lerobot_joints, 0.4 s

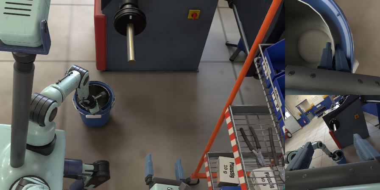R joints 20 12 11 91 63 91 80, 363 -115 932, 1 100 -7, 95 -3 -31, 94. L joints 63 85 -3 63 124 24 11, 139 572 180, 38 21 -90, 30 -95 -9, 10. Torso joints 91. Camera 186 -622 2014, 9 58 -81, 100 -6 7
{"right_j1.pos": 19.8, "right_j2.pos": 12.2, "right_j3.pos": 11.0, "right_j4.pos": 90.8, "right_j5.pos": 62.8, "right_j6.pos": 91.3, "right_j7.pos": 80.0, "right_grip.pos": 100, "left_j1.pos": 62.8, "left_j2.pos": 85.3, "left_j3.pos": -3.3, "left_j4.pos": 62.7, "left_j5.pos": 123.8, "left_j6.pos": 24.0, "left_j7.pos": 11.4, "left_grip.pos": 10, "t1.pos": 90.8}

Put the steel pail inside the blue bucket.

{"right_j1.pos": 19.8, "right_j2.pos": 12.2, "right_j3.pos": 11.0, "right_j4.pos": 90.8, "right_j5.pos": 62.8, "right_j6.pos": 91.3, "right_j7.pos": 80.0, "right_grip.pos": 100, "left_j1.pos": 62.8, "left_j2.pos": 84.8, "left_j3.pos": -3.2, "left_j4.pos": 63.1, "left_j5.pos": 123.6, "left_j6.pos": 24.0, "left_j7.pos": 11.5, "left_grip.pos": 26, "t1.pos": 90.8}
